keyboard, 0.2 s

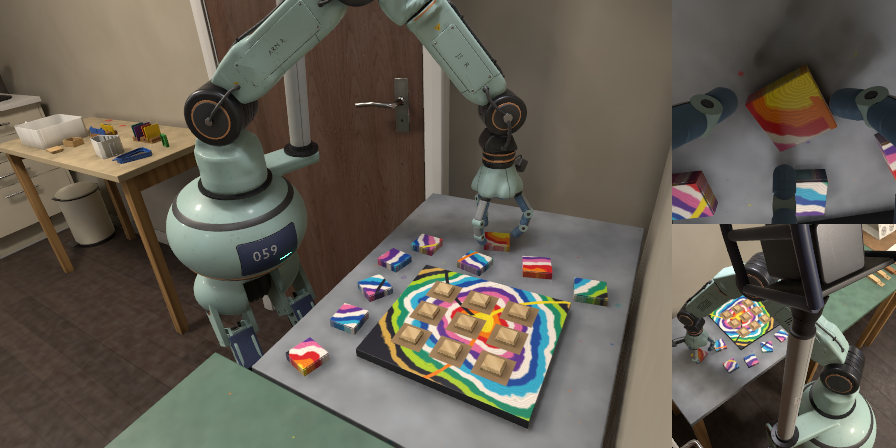R 278 490 806, 1 100 0, 20 0 -98, 68, tips 0 -42 147, 36 21 146, -36 21 147. Base. Camera 525, -5 48 88, 99 11 0

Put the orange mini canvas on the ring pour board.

> d1 f11
